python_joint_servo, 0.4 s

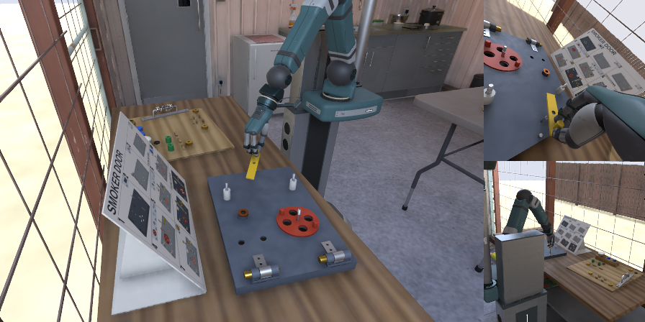R joints 62 23 114 6 0, 331 -479 112, 0 0 -100, 47 -88 0, 6, tips 15 33 124, 25 56 126, 7 54 125. Torso joints 630. Base. Camera 1078 -796 581, -80 29 -53, 33 94 1
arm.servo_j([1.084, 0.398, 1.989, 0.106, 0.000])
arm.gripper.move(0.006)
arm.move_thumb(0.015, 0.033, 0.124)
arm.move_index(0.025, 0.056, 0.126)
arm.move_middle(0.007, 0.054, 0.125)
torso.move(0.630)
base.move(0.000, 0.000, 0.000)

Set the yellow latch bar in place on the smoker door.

arm.servo_j([1.081, 0.409, 1.993, 0.090, 0.003])
arm.gripper.move(0.000)
arm.move_thumb(0.016, 0.041, 0.122)
arm.move_index(0.023, 0.050, 0.124)
arm.move_middle(0.006, 0.051, 0.124)
